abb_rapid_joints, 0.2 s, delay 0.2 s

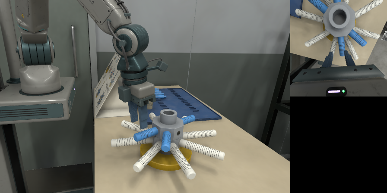R joints 77 35 33 109 -17 40 -57, 389 -365 143, 12 5 -99, 35 -94 -1, 38. Torso joints 608. Base. Camera 273 -851 391, 25 91 -33, 97 -25 4
MoveAbsJ [76.7,34.6,32.8,109.0,-16.7,39.6,-56.9], vmax, fine, tool0;
g_MoveTo 37.5;
Set_torso [607.5];
Set_base [0.0,0.0,0.0];

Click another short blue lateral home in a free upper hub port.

MoveAbsJ [65.3,27.3,33.0,115.5,-13.5,37.6,-42.2], vmax, fine, tool0;
Set_base [0.2,0.0,0.0];
